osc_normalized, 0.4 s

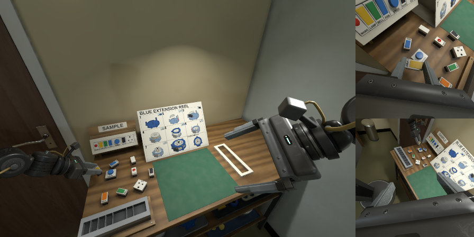R 378 -86 384, 21 73 -66, 91 10 40, 110. L 535 460 85, 58 -38 -72, -55 -83 0, 44. Base. Camera 140 13 613, 86 12 -49, 14 -99 0

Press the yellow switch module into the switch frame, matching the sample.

[0.000, 0.000, 0.000, 0.000, 0.000, 0.000, -1.00, 0.141, 0.007, 0.113, -0.005, 0.004, 0.682, 0.41, 0.000, 0.000, 0.000]
